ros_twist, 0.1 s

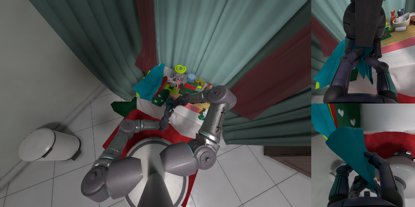R 366 -212 122, 33 33 -88, -62 -63 -47, 5, tips 0 -6 96, 8 7 97, -8 14 97. L 342 -211 147, 76 -62 -19, -62 -62 -47, 0, tips 0 4 96, 8 -2 97, -8 -3 98. Camera 43 -16 824, 46 -12 -88, -25 -97 0

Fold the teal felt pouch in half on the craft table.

right_twist: {linear: {x: 0.000, y: 0.000, z: 0.000}, angular: {x: 0.00, y: 0.00, z: 0.00}}
right_gripper: {position: 0.042}
right_thumb: {thumb_x: 0.000, thumb_y: -0.051, thumb_z: -0.007}
right_index: {index_x: 0.000, index_y: 0.050, index_z: -0.012}
right_middle: {middle_x: 0.000, middle_y: 0.033, middle_z: -0.009}
left_twist: {linear: {x: 0.000, y: 0.000, z: 0.000}, angular: {x: 0.00, y: 0.00, z: 0.00}}
left_gripper: {position: 0.000}
left_thumb: {thumb_x: 0.000, thumb_y: 0.000, thumb_z: 0.000}
left_index: {index_x: 0.000, index_y: 0.000, index_z: 0.000}
left_middle: {middle_x: 0.000, middle_y: 0.000, middle_z: 0.000}
